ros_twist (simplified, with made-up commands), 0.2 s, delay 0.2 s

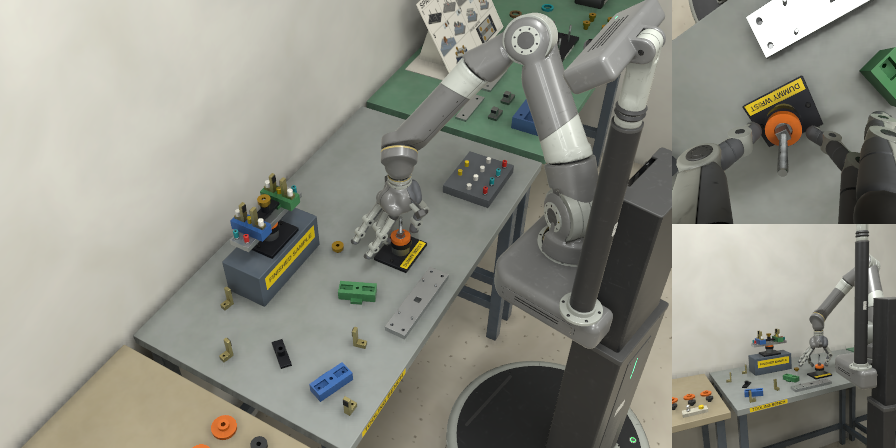R 473 119 79, 0 -1 -100, 32 95 -1, 60, tips 0 -43 176, 30 113 167, 0 41 178, -30 118 162. Base. Camera -455 1213 1494, 53 -49 -69, -72 -69 -6

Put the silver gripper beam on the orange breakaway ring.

twist: {linear: {x: -0.044, y: 0.030, z: 0.079}, angular: {x: 0.00, y: -0.01, z: 0.48}}
gripper: {position: 0.066}
thumb: {thumb_x: 0.000, thumb_y: 0.000, thumb_z: 0.000}
index: {index_x: 0.000, index_y: 0.007, index_z: -0.005}
middle: {middle_x: 0.000, middle_y: 0.000, middle_z: 0.000}
ring: {ring_x: 0.000, ring_y: 0.000, ring_z: 0.000}
cmd_vel: {linear: {x: 0.000, y: 0.000}, angular: {z: 0.00}}
